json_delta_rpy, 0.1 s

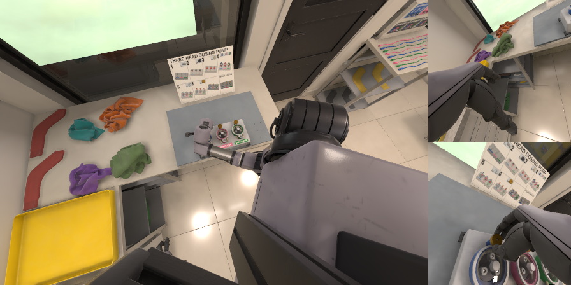R 351 -364 913, 0 -1 -100, 25 -97 0, 18, tips 12 28 123, 22 62 126, 5 60 125, -12 43 56, -28 40 51. L 249 239 1022, 0 0 -100, -94 34 0, 96, tips 15 12 123, 26 -105 124, 5 -106 125, -16 -106 122, -40 -102 103. Base. Camera 177 -49 1732, 10 -30 -95, -94 -33 0

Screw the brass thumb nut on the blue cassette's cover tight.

{"right": {"rotation": {"roll": -0.2, "pitch": 0.0, "yaw": -3.2}, "grip": 0.00, "thumb": {"thumb_x": 1.4, "thumb_y": 0.1, "thumb_z": 0.0}, "middle": {"middle_x": 0.0, "middle_y": 1.6, "middle_z": 1.4}}}
